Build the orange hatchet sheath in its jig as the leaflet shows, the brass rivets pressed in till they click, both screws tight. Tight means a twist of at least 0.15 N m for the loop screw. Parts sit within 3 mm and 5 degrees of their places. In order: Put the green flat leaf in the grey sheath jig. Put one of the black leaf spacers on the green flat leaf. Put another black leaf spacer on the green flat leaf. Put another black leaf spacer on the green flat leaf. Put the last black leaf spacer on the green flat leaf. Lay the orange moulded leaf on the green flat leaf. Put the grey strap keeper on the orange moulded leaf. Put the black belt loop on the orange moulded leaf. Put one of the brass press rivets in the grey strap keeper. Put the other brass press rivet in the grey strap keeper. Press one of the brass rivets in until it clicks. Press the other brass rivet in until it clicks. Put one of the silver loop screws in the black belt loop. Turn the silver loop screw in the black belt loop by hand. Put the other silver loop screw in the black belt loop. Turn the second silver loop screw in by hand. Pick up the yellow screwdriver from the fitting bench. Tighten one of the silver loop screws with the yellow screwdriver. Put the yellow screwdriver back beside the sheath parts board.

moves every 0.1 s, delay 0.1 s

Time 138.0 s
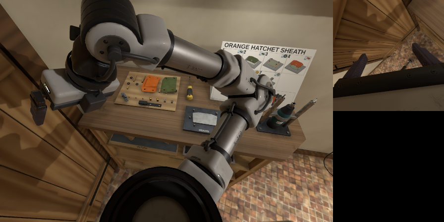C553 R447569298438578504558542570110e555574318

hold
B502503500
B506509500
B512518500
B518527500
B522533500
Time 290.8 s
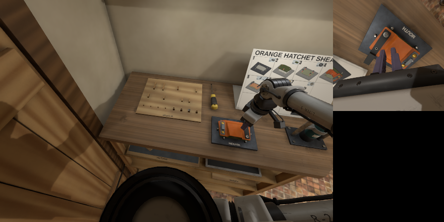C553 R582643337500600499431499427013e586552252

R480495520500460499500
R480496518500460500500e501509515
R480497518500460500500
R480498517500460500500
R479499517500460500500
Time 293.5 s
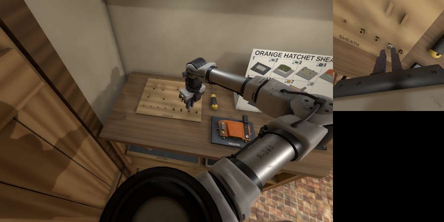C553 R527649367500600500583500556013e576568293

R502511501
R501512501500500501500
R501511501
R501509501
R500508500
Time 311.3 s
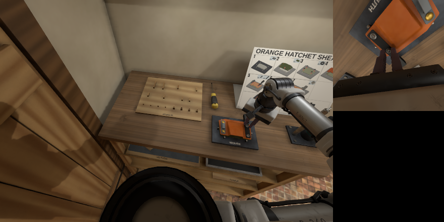C553 R592649341500600500413500549014e590574251

R500505500500469500500
R500504500500488500500
hold
R500500500500503500500
R500500500500520500500
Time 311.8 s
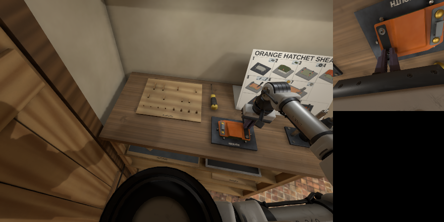C553 R592652341499600500403500525008e590577251

R499500500500540500500
R499500500500553500500
R500500500500557501500
R500500500501559501500
R500500500501560500500
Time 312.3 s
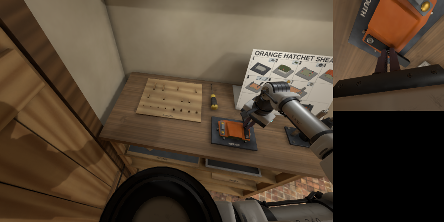C553 R592652341499600500457500590008e590576251

R500500500500560500500
R500500500500560501500
R500500500500560501500
R500500499500560500500
R500500499500560500500
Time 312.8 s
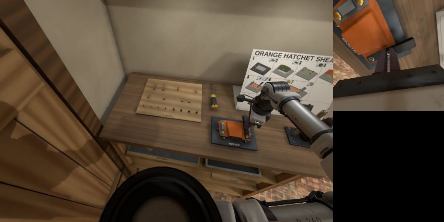C553 R592652341500600500558500581008e590575252

R500500499500560501500
R499500499500560501500
R499500499500559501500
R499500499500556500500
R499500499499550501510
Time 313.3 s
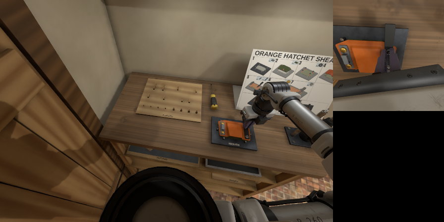C553 R592652341500600501600500490008e590574252

R499500499499531501506
hold
R499500499500502500500
R499500499500500500500
hold
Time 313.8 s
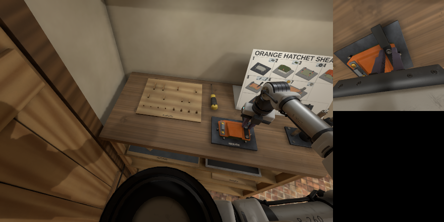C553 R592652341500600500593500463014e590574252

R500500500500496500500
R500497500500480500500
R500493500500461500500
R500492500500448500500e499500499
R500493500500442499500e500503500
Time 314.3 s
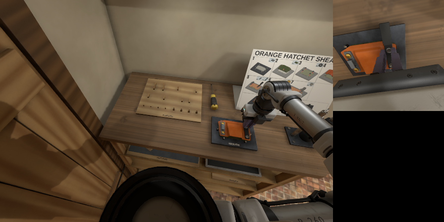C553 R591649341499600500600501509014e590572252

R500496500499440499500
R500497500500440499500
R500501499500440500500
R500500500500440500500
R500500500499440499500
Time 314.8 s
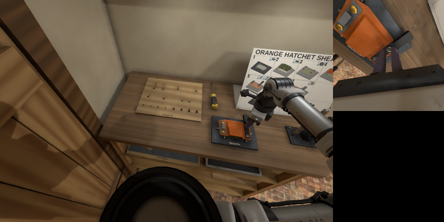C553 R591648341499600500540500592014e590573251

R500500500500441499500
R500500500500440500500
R500501500500440500500
R500503500499440499500e500505499
R500506500499441499500
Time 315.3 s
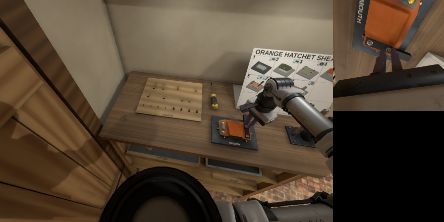C553 R592648341500600500439500580014e590574251

R500507500499444500500
R501507500500450500487
R501505500500469500500
R500502500500488500500
hold
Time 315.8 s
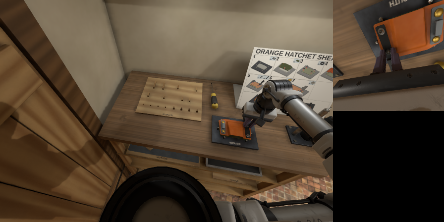C553 R592650341499600500403499524008e590575251

hold
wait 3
R500500500500520500500
R499500500500541500500
R499500500500554500500
R499500500500557500500e500501498
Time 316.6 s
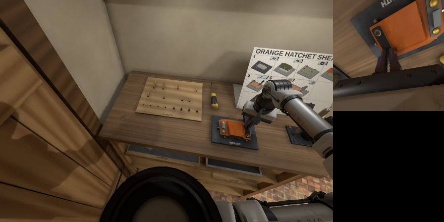C553 R592650341500600500418500557007e590574251

R499500500501559501500
R499500500501560501500
R499500500500560501500
R500500500500560501500
R500500499500560501500
